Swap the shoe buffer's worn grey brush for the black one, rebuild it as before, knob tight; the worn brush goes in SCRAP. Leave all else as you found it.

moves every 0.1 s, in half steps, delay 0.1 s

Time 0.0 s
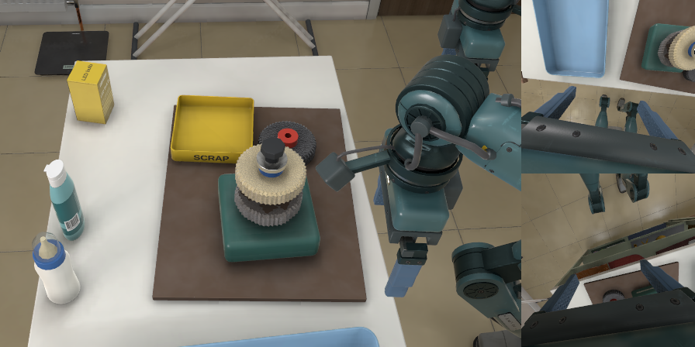C550 R580652419500600500496499400110e611609487 L541640341499600500504500600110e602600300

hold
B501498503
B505493511
B510487523
B515481534
B519476543
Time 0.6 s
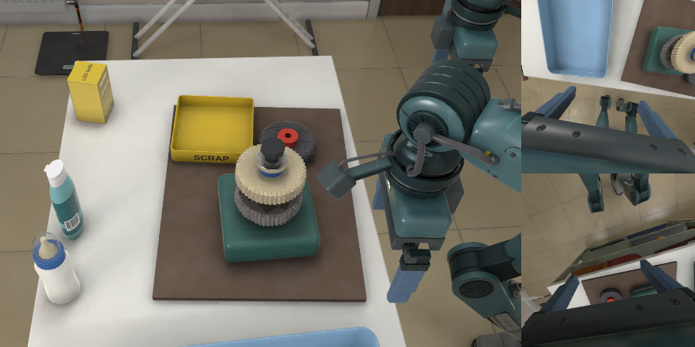C550 R576652418499600500500500400110e606609487 L540640339499600500499500600110e603600301

B523471551
B525468556
B527466559
B527466560
B527467560
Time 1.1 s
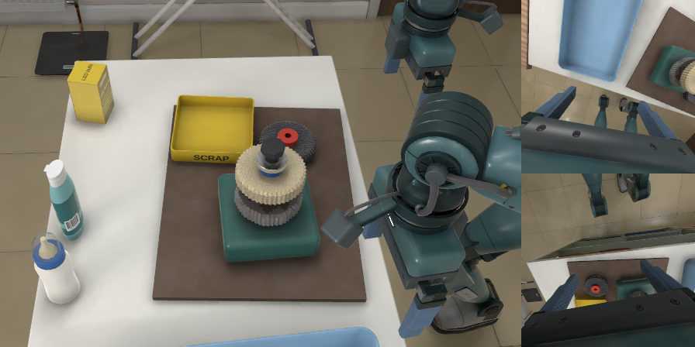C550 R559652414500600500520500402110e575609487 L539640329499600500480500598110e608600303

B525470556
B522473550
B518477541
B514482532
B509488521
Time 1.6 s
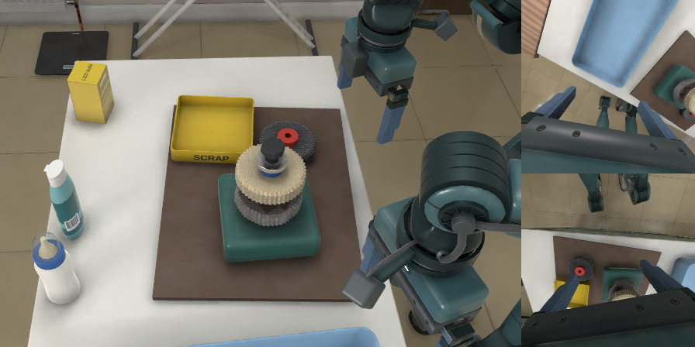C550 R543652406500600499538500407110e545609481 L540640319499600499462500593110e613600307

B504494510
hold
hold
hold
hold
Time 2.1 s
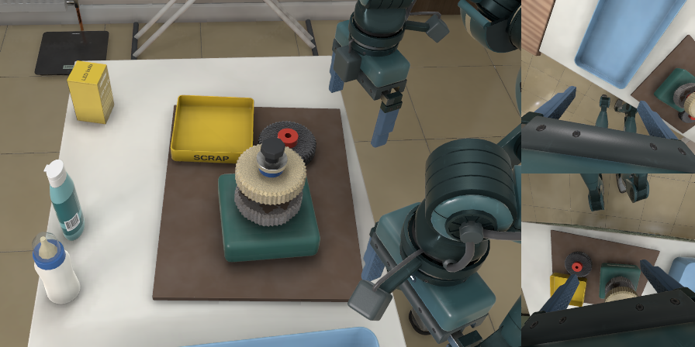C550 R541652404500600499540500408110e539609479 L541640317499600499460500591110e614600308

R490490496500514500500
R480478489500528500500
R473474485501534499500
R470476485500536500500
R469480484500536500500
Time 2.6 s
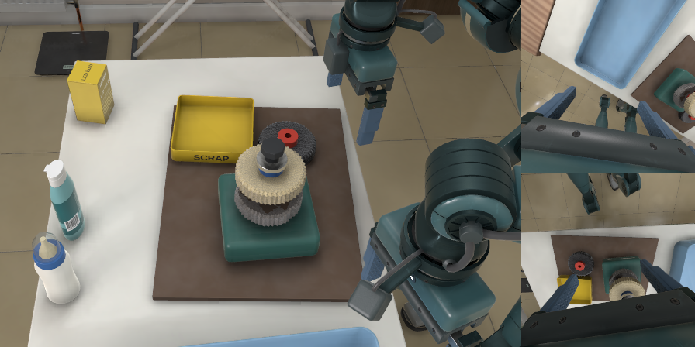C550 R537648402500600500522500402110e539607476 L541640317499600499459500591110e614600308

R469482484500536500500
R467486482501536501500
R464488482501538501500
R464490482500536500500
R464492482499536501500e504488476
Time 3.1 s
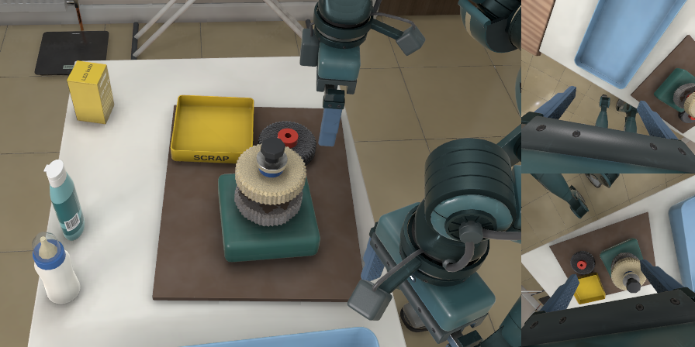C550 R528644398500600500487500401110e540605470 L540640317499600499459500591110e614600308

R466496481499536501500
R464496479500536500500
R463500481500536500500
R463502481501536501500
R463502481500536503500
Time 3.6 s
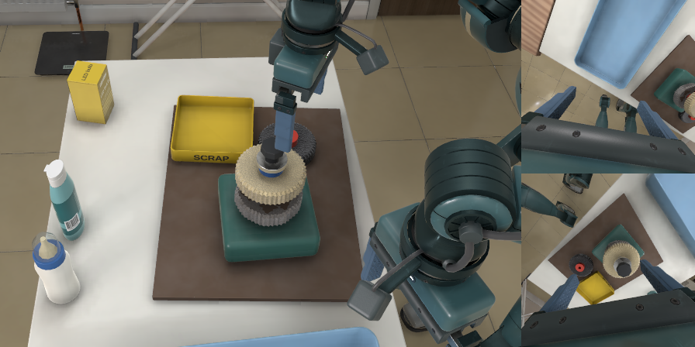C550 R518643392500600500455500411110e540603463 L540640317499600499459500591110e614599308

R466502481499536501500
R470502485500530500500
R476500488500524500500
R484500490500516500500
R491500494499510501500
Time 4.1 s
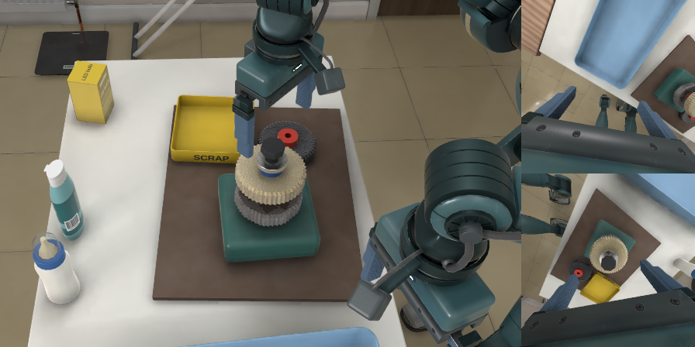C550 R510643388500600500432500426110e540604455 L540640317499600499459500591110e614599308

R496502499
hold
hold
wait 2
R500498500500528500460
R500498500500560500460
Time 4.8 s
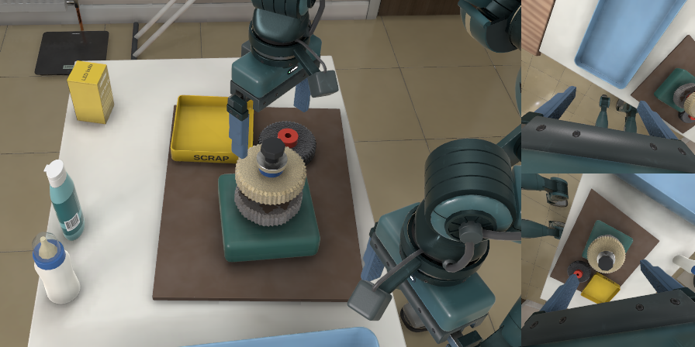C550 R510643388500600499430499428110e540604454 L540640317499600499459500591110e614600308

R500500500500586500460e508484497
R500500500500602500467
R500498500500610500500
R500498500500610500500
R500500500501610501500
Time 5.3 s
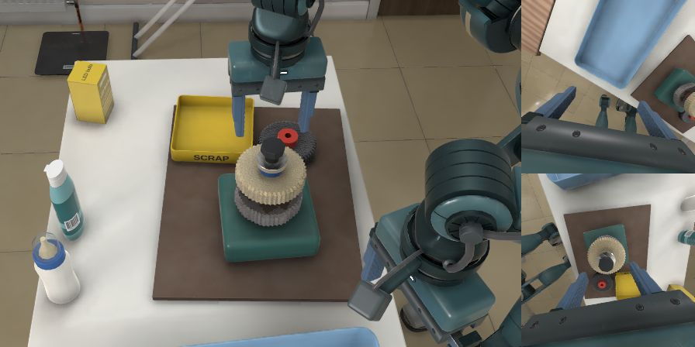C550 R510643388500600500400500498070e542601454 L541640317499600499459500591110e614600308

R501500499501610501500
R501500499500612500500e511482497
R500500500500612500500
R500500500500610500500
R500500500501610501500
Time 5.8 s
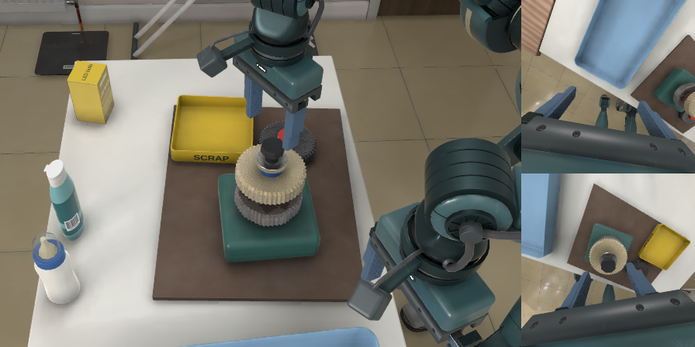C550 R510643388500600500446500584064e545597453 L540640317499600499460500591110e614600308

R500500500501610501500
R500500500499610501500e513480496
R500500500499610501500
R500498500500608500500
R500500500500594500500
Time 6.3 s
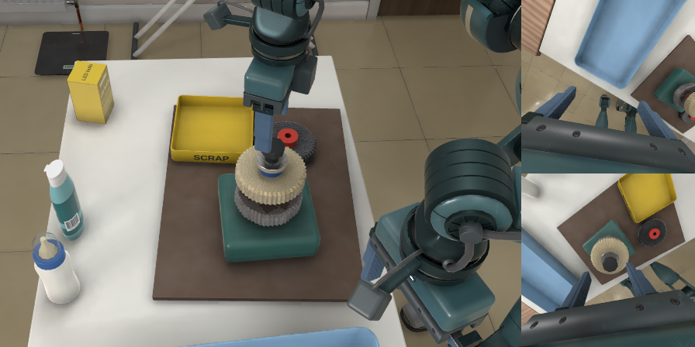C550 R510643388500600500542500591064e548593452 L540640317499600499459500591110e614600308

R500500500500574500500e501498499
R500500500500550500500
R500500500500530500500
R500500500
R500500500500504500500
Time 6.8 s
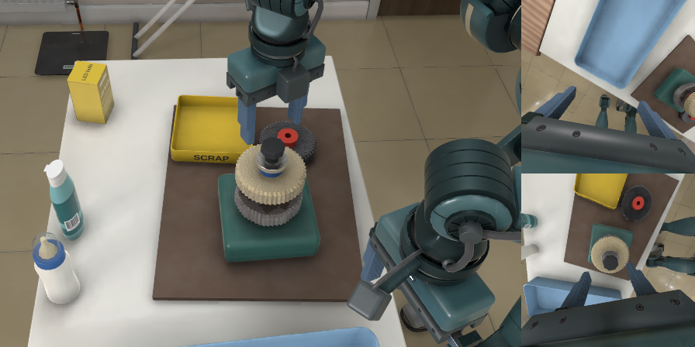C550 R510643388500600500586500550064e549592452 L540640317499600499459500591110e614600308

hold
hold
hold
R504516501500498500483
R506534503
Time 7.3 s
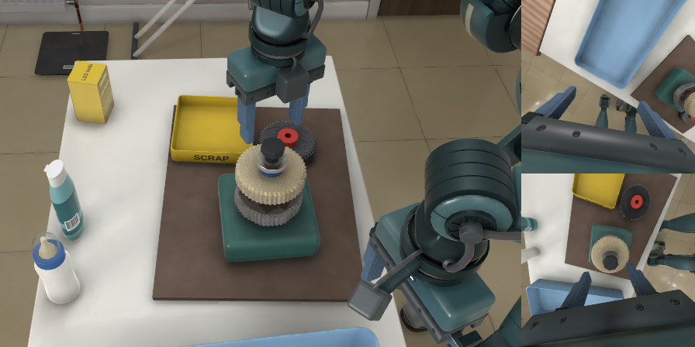C550 R510643388500600500587500549064e549592452 L540640317499600499459500591110e614600308

R504542504
R503540503
R501532501
R500522500
R500514500
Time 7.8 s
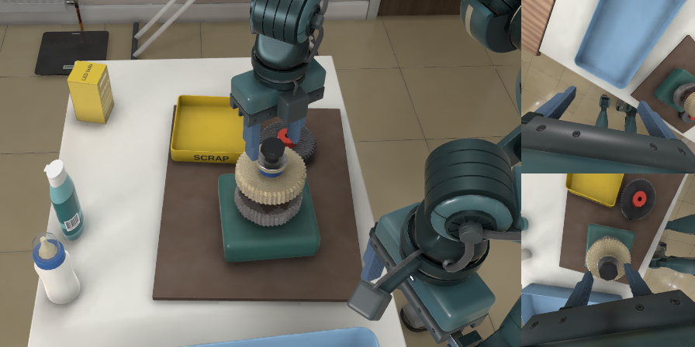C550 R511653388500600500587500549051e547593454 L540640317499600499459500591110e614600308

R500508500
hold
hold
R500500500500500500460
R500500500500500500460
R500500500500500500460
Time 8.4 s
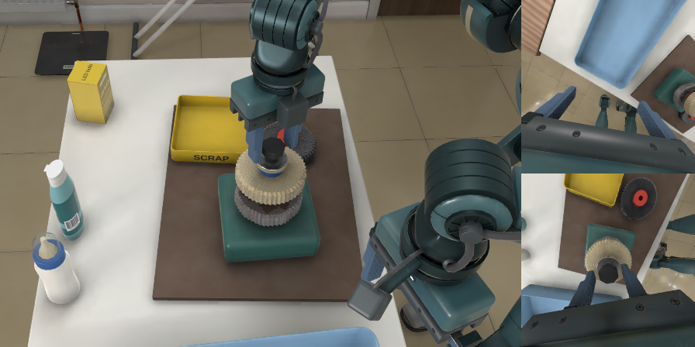C550 R511654388500600500587500549042e546594454 L540640317499600499459500591110e614600308

R500500500500500500466
hold
hold
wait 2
R500500500500486500500
R500500500500470500500
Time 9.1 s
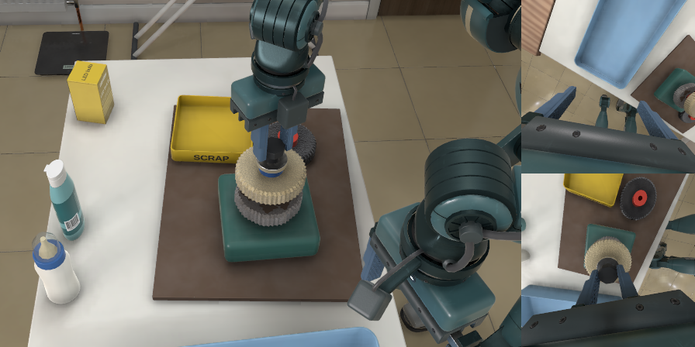C550 R511654388500600500587500550032e546594454 L540640317499600499459500591110e614600308

R500500500500450500500
R500500500500432500500
R500500500500414500500
R500500500501398499500
R500500500501390499500
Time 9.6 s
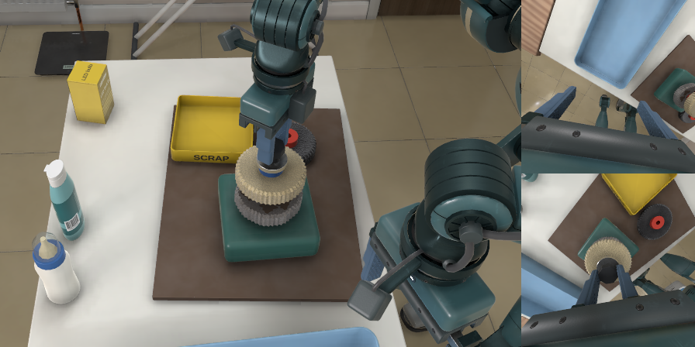C550 R511654388500600500544500590031e544597455 L540640317499600499459500591110e614600308

R500500500501390499500
R500500500501390499500
R500500500501388499500
R500500500501388499500e494512500
R500500500501390499500
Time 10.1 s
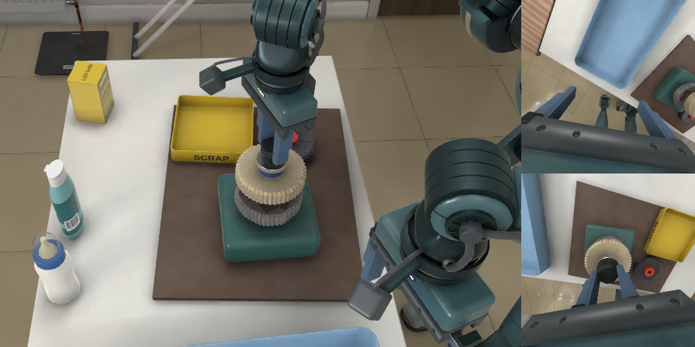C550 R511654388500600500446500584032e541602457 L540640317499600499459500591110e614600308

R500500500501390499500
R500500500501388499500
R500500500501388499500
R500500500501390499500
R500500500501390499500e496510499
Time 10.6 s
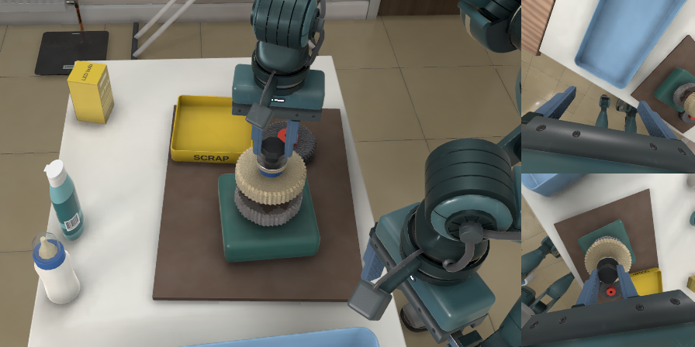C550 R511654388500600499400500499032e539606458 L541640317499600499459500591110e614600308

R500500500501388499500
R500500500501388499500
R500500500501388499500
R500500500501390499500
R500498500501390499500
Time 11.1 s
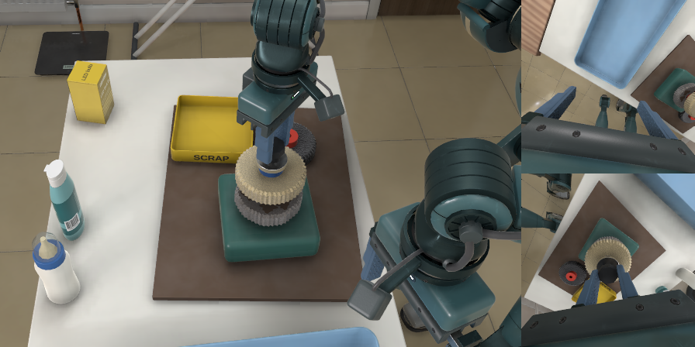C550 R511654388500600499449499414032e537610458 L540640317499600499459500591110e614600308

R500498500501388499500e499504496
R500496500501390499500
R500496500503404500500
R500494500503424500500
R500494500503456500500
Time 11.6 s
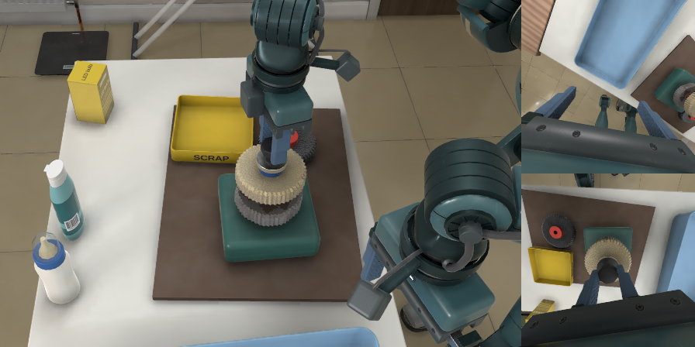C550 R511654388500600499539499408031e537612458 L540640317499600499459500591110e614599308

hold
hold
hold
R500500500500500500500
hold
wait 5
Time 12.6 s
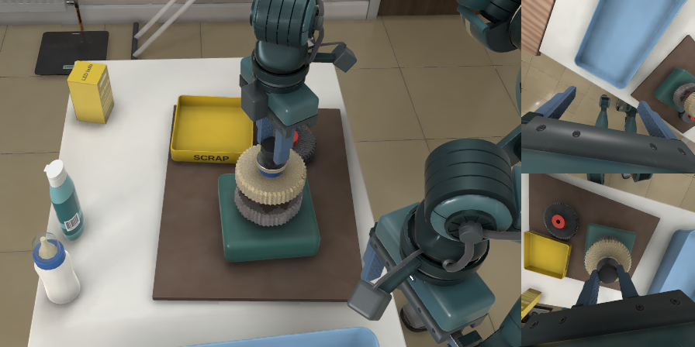C550 R511654388500600499551499414031e536613458 L540640317499600499459500591110e614599308

hold
R500498500500502500511
R500496500503508500500
R500496500503532500500
R500500500501560501500
R500500500500586500500
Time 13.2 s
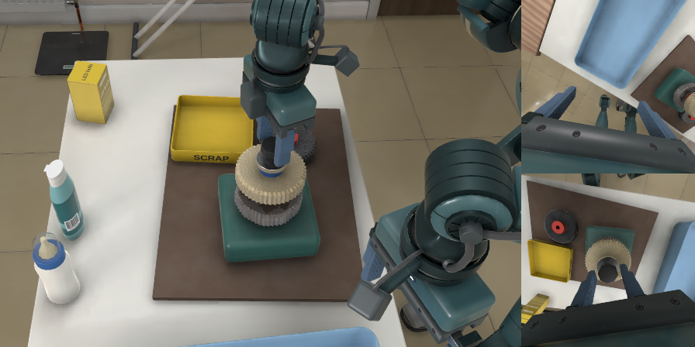C550 R511653388500600500536500407042e537612457 L541640317499600499459500591110e614599308

R500500500500604500500
R500500500500612500500
R500500500501612501500e507484501
R500500500501612501500
R500500500500614503500
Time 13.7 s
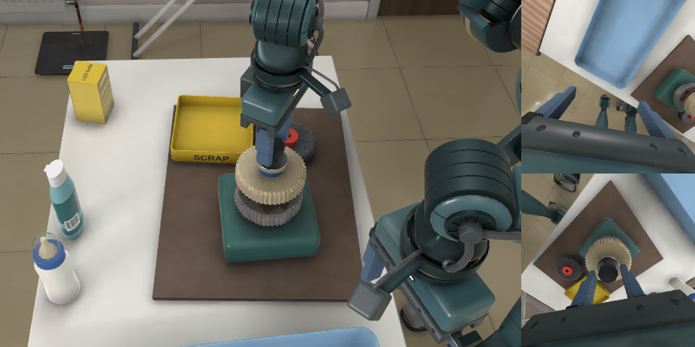C550 R511653388500600500444501417042e537610457 L540640317499600499459500591110e614599308

R500500500499614501500
R500500500500614500500
R500502500500614500500e507482498
R500500500501612501500
R500500500501612501500
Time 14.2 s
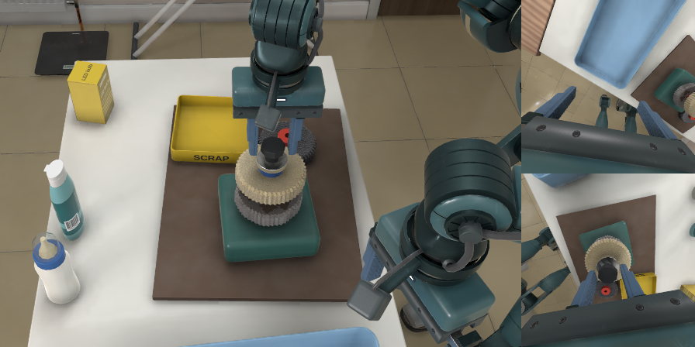C550 R511654388500600500400500506042e539607457 L540640317499600499460500591110e614599308

R500500500499614501500
R500500500499614501500
R500500500500612500500e511480497
R500500500501612501500
R500500500501614501500
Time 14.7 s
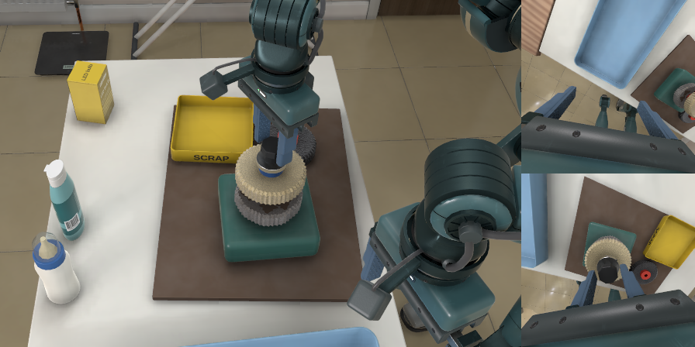C550 R511654388500600500454500589042e541603457 L540640317499600499459500591110e614599308

R500500500500614500500
R500500500500614500500
R500500500501612501500
R500500500501610501500
R500500500499596501500e513480496
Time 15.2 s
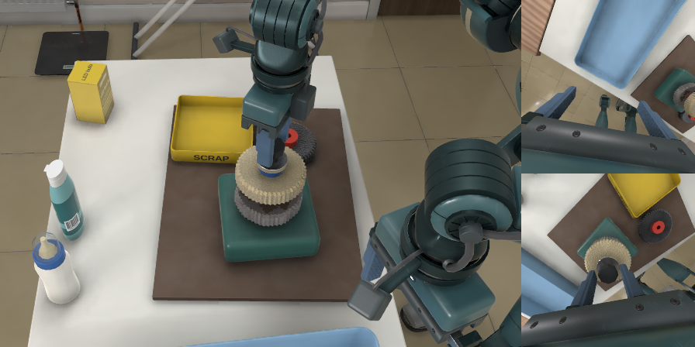C550 R511654388500600500553499585042e543598455 L541640317499600499459500591110e614599308

R500500500499578501487
R500500500500546500500
R500500500500514500500
R500500500500476500500
R500500500501442499500
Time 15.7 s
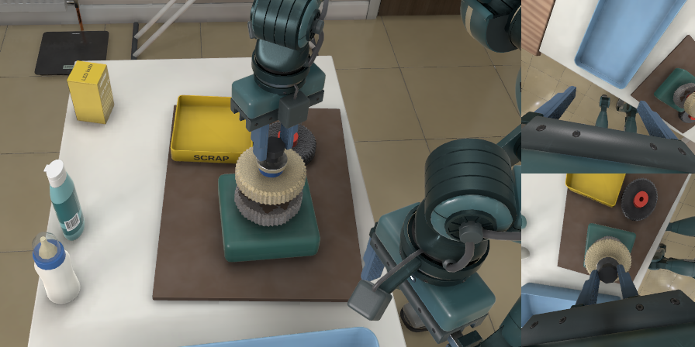C550 R511654388500600500585500553032e546595455 L540640317499600499459500591110e614599308

R500500500501416499497
R500500500500400500500
R500502500501394499500
R500502500501392499500
R500502500501392499500
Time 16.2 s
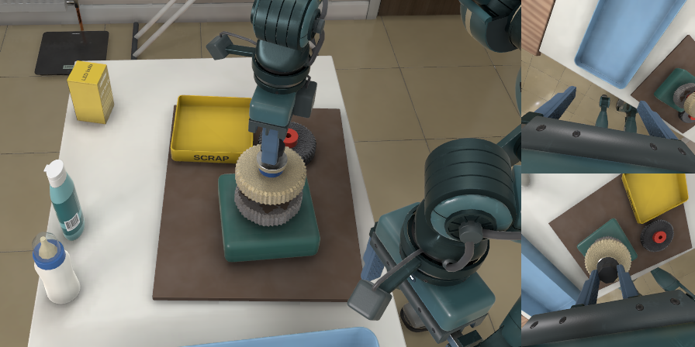C550 R511654388500600500518500598032e543599456 L541640317499600499459500591110e614599308

R500502500501392499500e493512502
R500502500501392499500
R500502500501392499500
R500502500501392499500
R500502500501392499500
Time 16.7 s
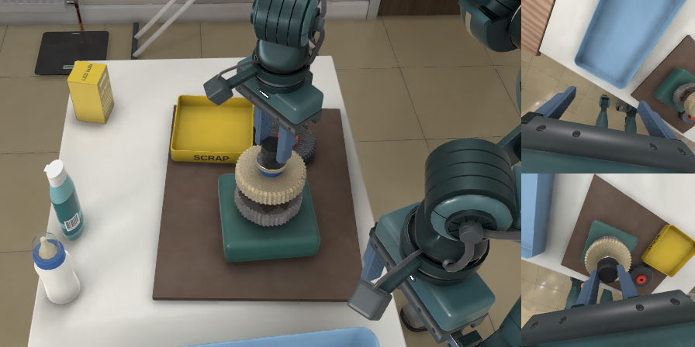C550 R511654388500600500427500569032e540603457 L540640317499600499459500591110e614599308

R500502500501392499500
R500502500501392499500
R500502500501392499500e496510499
R500502500500392497500
R500502500500392497500
